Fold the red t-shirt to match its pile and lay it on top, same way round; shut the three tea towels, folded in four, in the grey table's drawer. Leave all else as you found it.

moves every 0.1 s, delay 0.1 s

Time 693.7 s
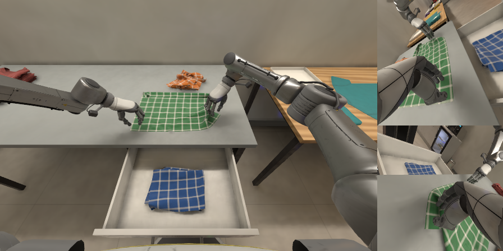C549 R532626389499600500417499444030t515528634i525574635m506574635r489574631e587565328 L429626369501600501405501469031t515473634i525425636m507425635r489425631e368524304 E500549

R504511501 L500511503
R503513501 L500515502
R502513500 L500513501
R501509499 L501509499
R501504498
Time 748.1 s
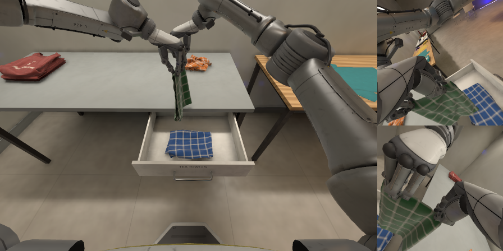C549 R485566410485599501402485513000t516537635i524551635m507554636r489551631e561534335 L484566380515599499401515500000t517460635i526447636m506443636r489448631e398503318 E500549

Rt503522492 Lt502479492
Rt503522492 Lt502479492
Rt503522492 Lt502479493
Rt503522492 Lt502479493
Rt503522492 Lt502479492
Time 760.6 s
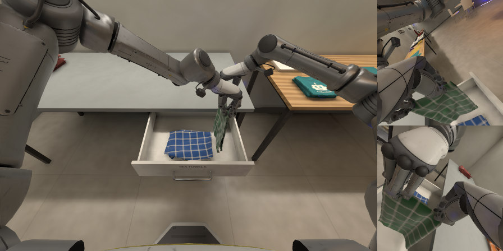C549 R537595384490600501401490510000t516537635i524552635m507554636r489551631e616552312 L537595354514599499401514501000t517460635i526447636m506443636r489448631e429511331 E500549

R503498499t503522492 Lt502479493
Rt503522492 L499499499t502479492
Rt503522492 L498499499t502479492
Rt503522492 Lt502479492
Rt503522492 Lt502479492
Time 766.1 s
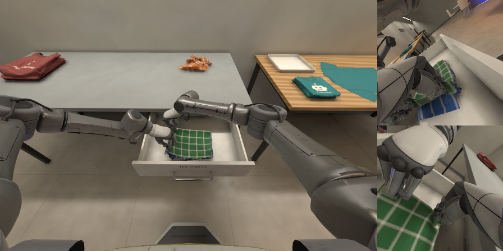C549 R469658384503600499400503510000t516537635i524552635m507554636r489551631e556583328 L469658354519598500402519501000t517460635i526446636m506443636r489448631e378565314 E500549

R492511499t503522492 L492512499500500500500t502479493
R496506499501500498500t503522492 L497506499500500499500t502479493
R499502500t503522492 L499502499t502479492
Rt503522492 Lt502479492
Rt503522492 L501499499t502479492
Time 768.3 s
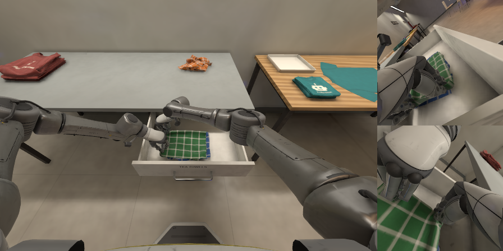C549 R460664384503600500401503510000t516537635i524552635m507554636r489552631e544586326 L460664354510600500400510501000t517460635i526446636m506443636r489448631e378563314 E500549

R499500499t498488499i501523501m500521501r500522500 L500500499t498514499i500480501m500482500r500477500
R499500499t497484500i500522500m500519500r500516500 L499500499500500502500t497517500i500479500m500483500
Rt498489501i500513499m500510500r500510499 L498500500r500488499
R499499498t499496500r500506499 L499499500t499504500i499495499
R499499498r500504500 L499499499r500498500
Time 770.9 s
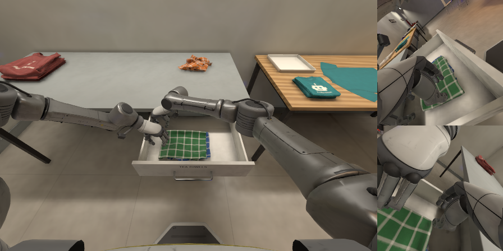C549 R457647384501600501400501510037t514524634i525577636m507577636r489578632e549577330 L457646354506600501400506501037t514476634i525423635m506423635r488422631e375547314 E500549

R501484498500500501500 L501485499
R502491499 L501492499
hold
hold
hold
hold
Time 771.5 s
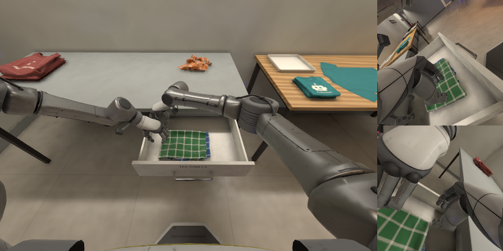C549 R458643384500600500400500510037t514524634i525577636m507577636r489578632e551576331 L457643354506600500400506501037t514476634i525423635m506423635r488422631e375544314 E500549

hold
hold
R501499500
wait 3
R502489498500501500500 L500490499500498500500
R503477497500502501500 L499480499500497499500
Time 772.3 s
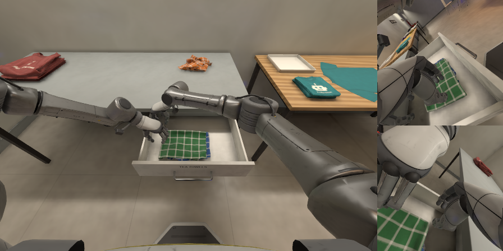C549 R458642384500600500401500510037t514524634i525577636m507577636r489578632e551575331 L457642354506600500400506501037t514476634i525423635m506423635r488422631e374542313 E500549

R506464496500503502500 L499469499500495498500
R510458496500504502500e520479506 L498462500500494498500
R512457496500504502500 L498461500500494499500
R514461496500505503500 L497465501500493499500
R515469496501506503500 L496472501500492498500
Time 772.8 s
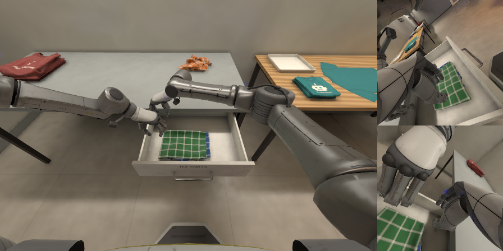C549 R461623383497600501401497516037t514524634i525577636m507577636r489578632e564566333 L456625354508600501401508491037t514476634i525423635m506423635r488422631e370530308 E500549

R517477496501507503500 L496477501501491497500
R519482496502509504500 L495480502502489496500
R521484495503511505500 L495482502503487495500
R524485495503512506500 L494483502503487495500
R527486495503512506500 L494484503503487496500
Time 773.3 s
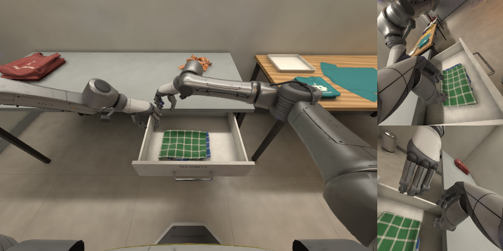C549 R469613382491599506405490530037t514524634i525577636m507577636r489578632e576565331 L453615356514599506405515474037t514476634i525423635m506423635r488422631e364526301 E500549

R530487495503511505500 L494485504503487496500
R533488495503511505500 L494486505503487496500
R535489495503512505500 L492486505504487495500
R537490495503512505500 L492487506504487495500
R540491495503512505500 L492488506503486496500
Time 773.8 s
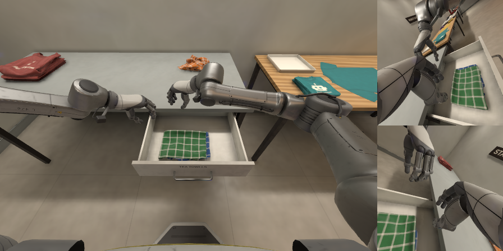C549 R487605380483597516417477551037t514524634i525577636m507577636r489578632e598572321 L449606359520597517417525451037t514476634i525423635m506423635r489422631e357526290 E500549

R542492495503511505500 L492489507503486496500
R545493495503511505500 L492490508504487496500
R548494495503512505500e535508470 L490491509504487495500
R550495495503512505500e535507467 L490493509503487495500
R551496495504512505500e533507465 L490494509503487496500
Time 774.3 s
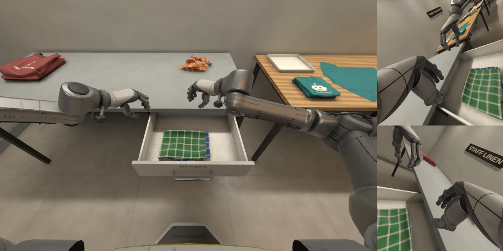C549 R510601378478594526433466566037t514524634i525577636m507577636r489578632e617577305 L444601365522594527434535434037t514476634i525423635m506423635r489422631e353528285 E500549

R553497495504512505500e532507462 L490495510504486496500
R554499495503511504500e530506461 L490496510504487496500
R546500496502509503500e524504466 L491498509503490496500
R534500497502507503500e516502475 L493499506502492497500
R518500499 L496500503
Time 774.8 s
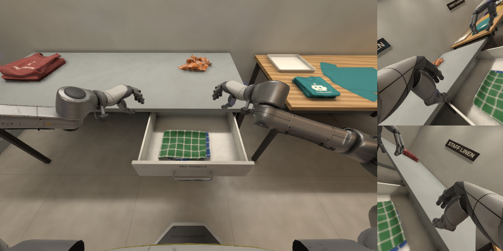C549 R535599376476590536449457575037t514524634i525577636m507577636r489578632e631579287 L438599371522590537452543423037t514476634i525423635m506423635r489422631e351532283 E500549

R507500500500502500500
hold
hold
hold
hold
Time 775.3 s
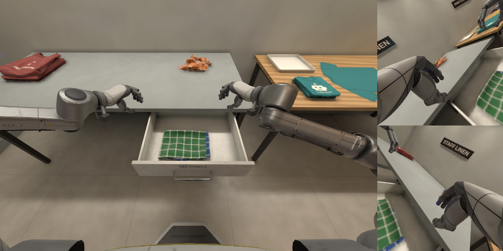C549 R538599376477590537452457576037t514524634i525577636m507577636r489578632e632579286 L438600371522590538455544422037t514476634i525423635m506423635r489422631e351532283 E500549

R500500499
R499500499
hold
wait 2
B502500500
B507499500
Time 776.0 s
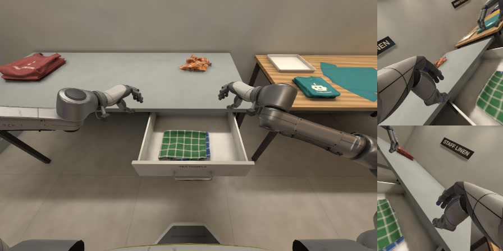C549 R538599376477590537452457576037t514524634i525577636m507577636r489578632e632580286 L438599371522590538454544422037t514476634i525423635m506423635r489422631e351532283 E500549

B515497500
B524495500
B533494500
B539493501
B545492501
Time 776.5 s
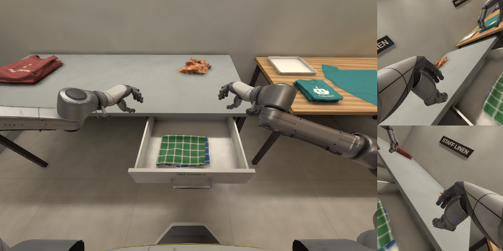C549 R538600377477590537452457576037t514524634i525577636m507577636r489578632e632580286 L438600372522590538455544422037t514476634i525423635m506423635r489422631e351533284 E500549

B550491500
B554491500
L501499500 B556490500
B558490501
B558490501
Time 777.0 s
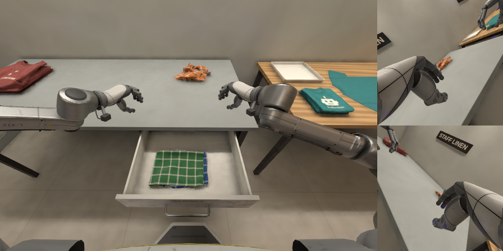C549 R538600376477590537452457576037t514524634i525577636m507577636r489578632e632580286 L438600372522590538455544422037t514476634i525423635m506423635r489422631e351532283 E500549

B556490500
B553490500
B550491500
B545492500
B539494500
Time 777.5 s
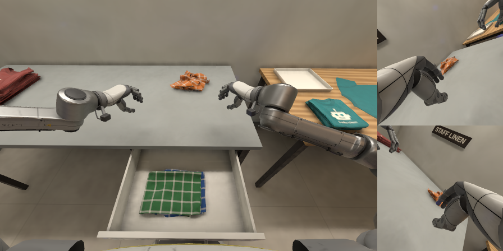C549 R538600376477590537452457576037t514524634i525577636m507577636r489578632e631579283 L438599371522590538454544422037t514476634i525423635m506423635r489422631e350532280 E500549

B532495501
B524496501
B516497500
B508498500
hold
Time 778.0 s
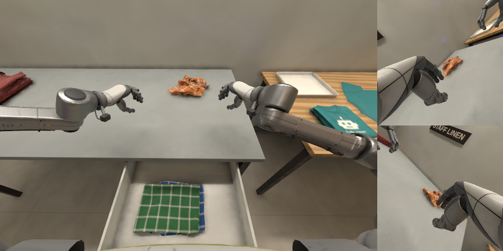C549 R538600376477590536452457576037t514524634i525577636m507577636r489578632e632579285 L438599371522590537454544422037t514476634i525423635m506423635r489422631e351532282 E500549

hold
hold
hold
hold
hold
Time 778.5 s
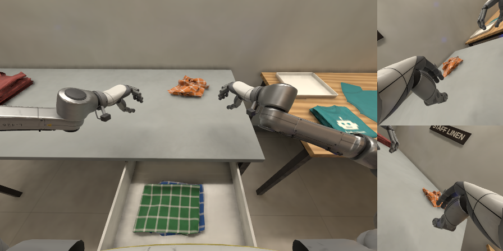C549 R538600376477590537452457576037t514524634i525577636m507577636r489578632e632579286 L438600371522590538454544422037t514476634i525423635m506423635r489422631e351532283 E500549

hold
L503499507
L506501518
L509502529500499500500
L512503536499498501500
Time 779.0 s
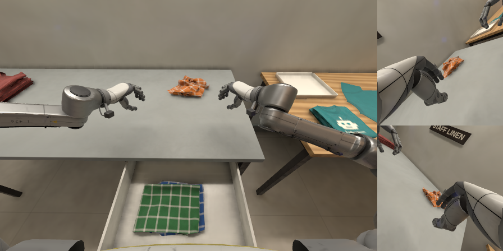C549 R538599376477590537452457576037t514524634i525577636m507577636r489578632e632579286 L439600377522590537455543422037t514476634i525423635m506423635r489422631e353533286 E500549

L513504539
L514504539e522506533
L513505538500498500500e524507532
L513506538e524509530
L513507538
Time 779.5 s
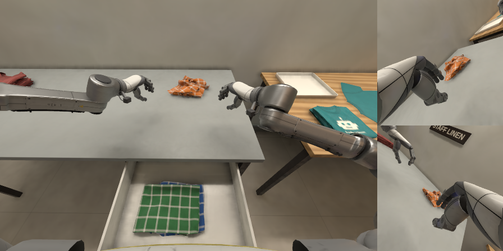C549 R538600376477590537452457576037t514524634i525577636m507577636r489578632e632580286 L447604400521591536456542420037t514476634i525423635m506423635r489422631e366537305 E500549

L513507539500498501500
L514509538
L514508537
L514508537500498501500
L513509537
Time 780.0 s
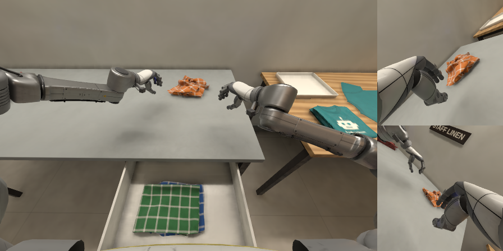C549 R538600376477590537452457576037t514524634i525577636m507577636r489578632e632580285 L454609420519592535457540419037t514476634i525423635m506423635r489422631e381542319 E500549

L514510536500498501500
L514513536499498501500
L514514536499498501500
L514515536499498501500
L514517536499497501500
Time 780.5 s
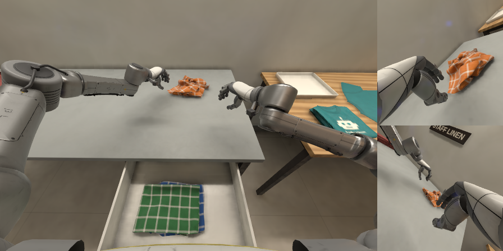C549 R538600376477590537452457576037t514524634i525577636m507577636r489578632e632580285 L462617440517593532459537417037t514476634i525423635m506423635r489422631e402550330 E500549

L514516534
L511513527500498501500
L508509519e553533504
L505501509e534525500
hold
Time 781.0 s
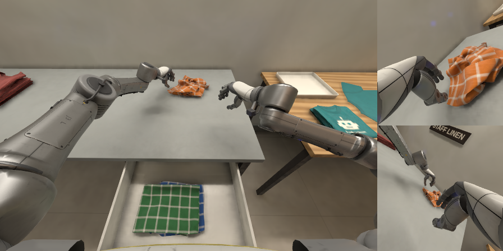C549 R538600376477590537452457576037t514524634i525577636m507577636r489578632e631579285 L467623453515594531460535415037t514476634i525423635m506423635r489422631e427563334 E500549

hold
L499500496
R499500501t500502500i500497500m500497500r500498500
R499501508500501500500i500498500m500498500r500495500 L497497494
R498502517500502500500t500506499i499497499m500498499 L494492491500501500500
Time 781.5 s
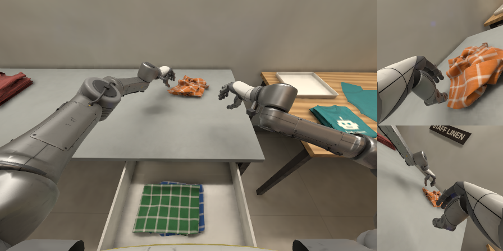C549 R538600377477590537452457576034t514525634i525575636m507575636r489575632e631580286 L467622453515594532461535415037t514476634i525423635m506423635r489422631e426562334 E500549

R497504528500504500500t500501500i500498500m500498500r500499500 L491486487500502500500
R497506537500505500500i500499500m500499500r500499500 L490484483500502500500
R497508541501505500500t500505499i500497500m500498500 L489484481500502500500
R496508541501505499500t500501500i500499500 L489484480500503499500
R496508540501506499500t500502500i500499500 L489485479500503499500
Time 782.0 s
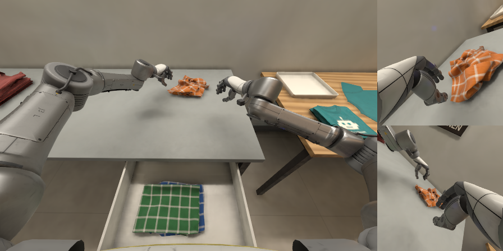C549 R537604394479590538457457580027t515530634i525572635m507573635r489573632e624583294 L463616447516593532458536417037t514476634i525423635m506423635r489422631e412552333 E500549

R496508540501506500500t500507499i499496499m500497499 L488487477500503500500
R496509541501505500500t499500500i500499500m500499500 L488488476500503500500
R496510541501505500500i500501500e470505523 L488489476500503499500
R495510540501506500500m500501501e468504523 L489490475500504499500
R495510539501506500500m500501500 L488492475500504500500
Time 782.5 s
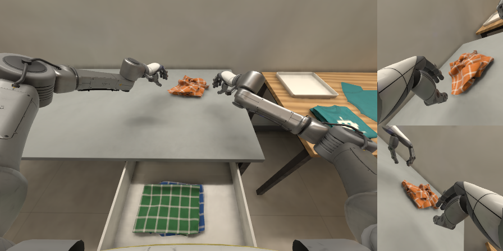C549 R535609417483590539465457583025t515530634i525571635m507571635r489573632e610586306 L458609435518593533454537419037t514476634i525423635m506423635r489422631e396544327 E500549

R494511539501506499500 L488493473499505500500
R494511540500506499500 L488494471499505499500
R493512539500506499500 L488494470499506499500
R492512539500506499500 L487495468499506500500
R491513538500506500500 L487495466499506500500
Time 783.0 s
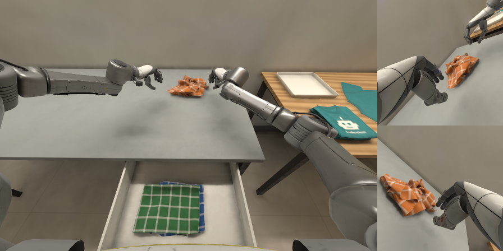C549 R532617440488591539474459587027t515529634i525572635m507572635r489573632e587586320 L451605419521593531447538424037t514476634i525423635m506423635r489422631e379539317 E500549

R491513537501506500500 L488496466499506500500
R492511530501505499500 L490498471499505500500
R494508521501504499500 L493499479499503500500
R498503510 L497499488
R501500502 L500499495
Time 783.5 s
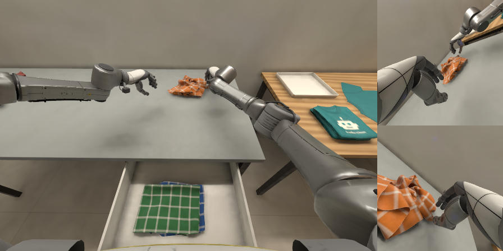C549 R529623455491591539480460589027t515529634i525572635m507572635r489573632e566581328 L447604406523593529442537428037t514476634i525423635m506423635r489422631e370538308 E500549

hold
L501499499500501500500
hold
hold
hold
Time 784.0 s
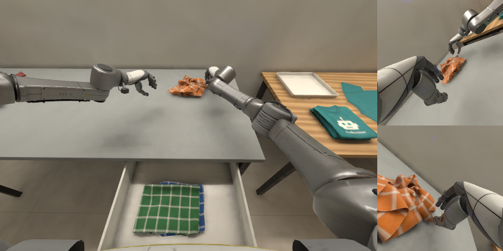C549 R529623455491591540480459589027t515529634i525572635m507572635r489573632e565582328 L447604406524593529441537428037t514476634i525423635m506423635r489422631e369538308 E500549

hold
R502499497 L501499499
hold
R502498497
hold
hold
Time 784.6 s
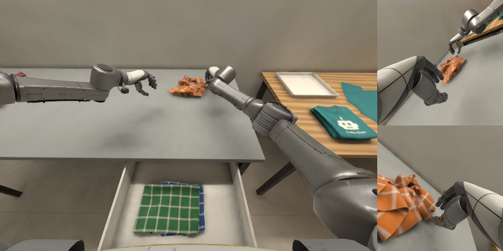C549 R529622455491591540480459589027t515529634i525572635m507572635r489573632e566582328 L447604406524593529441537428037t514476634i525423635m506423635r489422631e369538308 E500549

hold
R500502499
R500505500
R500508500
R500511500
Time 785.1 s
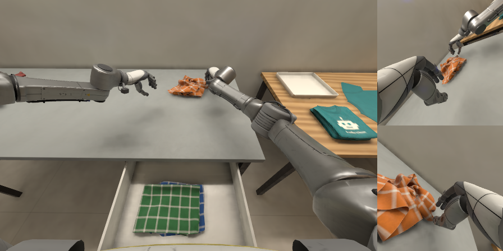C549 R529624455491591540480459589027t515529634i525572635m507572635r489573632e564582328 L447604406523593529441537428037t514476634i525423635m506423635r489422631e369538308 E500549

R501513499
R502512498
R501509497
R501506496
R500502496
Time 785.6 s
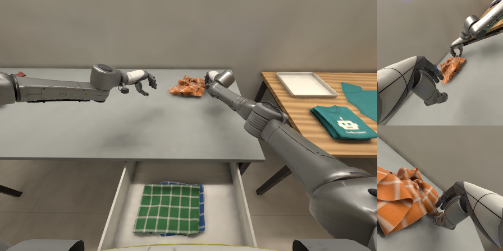C549 R529631456491591540480459589027t515529634i525572635m507572635r489573632e558582328 L447604406523593529441537428037t514476634i525423635m506423635r489422631e369538308 E500549

hold
hold
hold
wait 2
R500498495
hold
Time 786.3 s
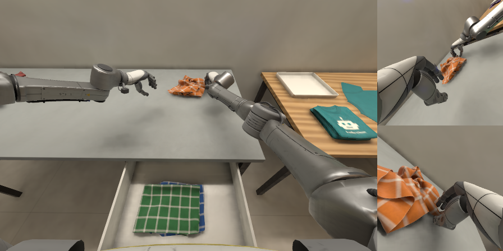C549 R529631456491591540480459589027t515529634i525572635m507572635r489573632e557582328 L447604406524593529441537428037t514476634i525423635m506423635r489422631e369538308 E500549

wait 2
Rt500501500m500499500r500498500
Rt501504500i500496500m500495500r500494500
hold
Rt501503500i500496500m500495500r500494500
Rt500503500i500496500m500495500r500494500
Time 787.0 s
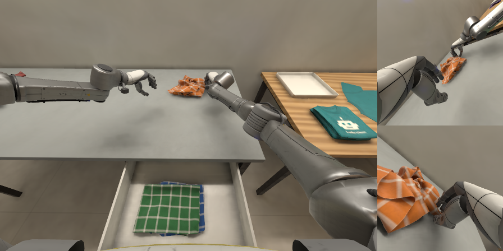C549 R529631456491591540480459589019t516533634i525569635m507568635r489567632e558583328 L447604406524593529441537428037t514476634i525423635m506423635r489422631e369538308 E500549

Ri500496500m500495500r500494500
Rt500503500i500496500m500495500r500494500
Rt500503500i500496500m500495500r500494500
Rt500503500i500496500m500495500r500494500
Rt501503500i500496500m500495500r500494499
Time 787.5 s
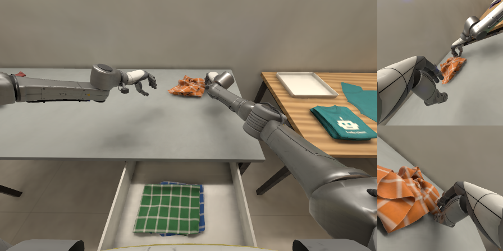C549 R529631456491591540480459589008t516537634i525562635m507560635r489557632e558583328 L447604406524593529441537428037t514476634i525423635m506423635r489422631e369538308 E500549

Rt501504500i500496500m500495500r500495499
Ri500495500m500495500
Rt501504501i500495500m500495500
Ri500495500
Rt501507500i500494499
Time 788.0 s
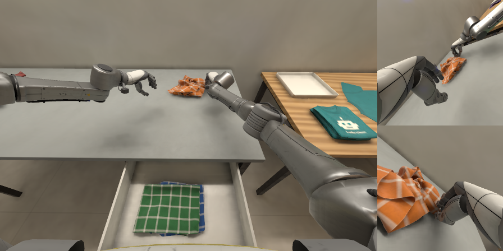C549 R529631456491591540480459589000t517540635i525557636m507554636r489551631e558583328 L447604406524593529441537428037t514476634i525423635m506423635r489422631e369538308 E500549

Ri500496499
Rt502512496i498494498m499495497
Rt502519493i497490496m499493496
Rt503524491i497488495m499491495
Rt503524491i497488495m499492496
Rt503524492
R501499496t503524492
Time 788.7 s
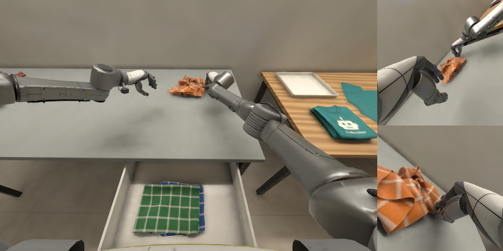C549 R529631456491591540480459589000t517541636i526554636m506554637r489551631e558583328 L447604406524593529441537428037t514476634i525423635m506423635r489422631e369538308 E500549

R501500496t503523492
Rt503523491
R500500496t503523491
Rt503523491
R501500496t503523492
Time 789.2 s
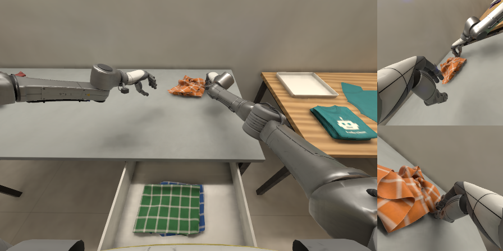C549 R529632456491591540480459589000t517541636i526555636m506554637r489551631e557583328 L447604406524593529441537428037t514476634i525423635m506423635r489422631e369538308 E500549

Rt503523492
R501500496t503523492
Rt503523492
Rt503523492
Rt503523492
Rt503523492
Rt503523492
Rt503523491
Rt503523491
Rt503523492
R501499496t503523492
R502495496t503523492
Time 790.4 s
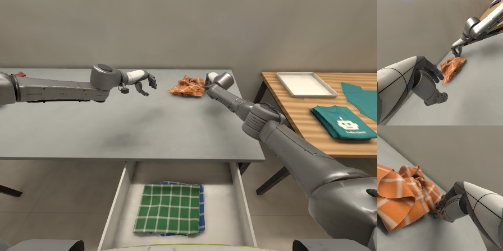C549 R529632456491591540480459589000t517541636i526555636m506554637r489551631e557583328 L447604406524593529441537428037t514476634i525423635m506423635r489422631e369538309 E500549

R504490495t503523492
R506483493t503523491
R508480492t503523491
R509480491t503523491e523495499
R510483490500499500500t503523492
